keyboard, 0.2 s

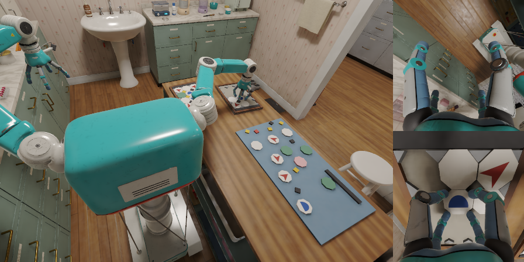R 337 735 999, 0 100 -1, -90 0 44, 52, tips 0 -33 123, 33 0 123, 0 32 123, -32 0 123. L -631 494 736, 0 100 0, 91 0 41, 126, tips 0 73 123, 73 0 123, 0 -73 123, -73 0 123. Base. Camera 768, 4 74 68, 100 -6 0

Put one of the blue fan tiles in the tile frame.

R> z2 thumb 0 2 0 ring 1 0 0
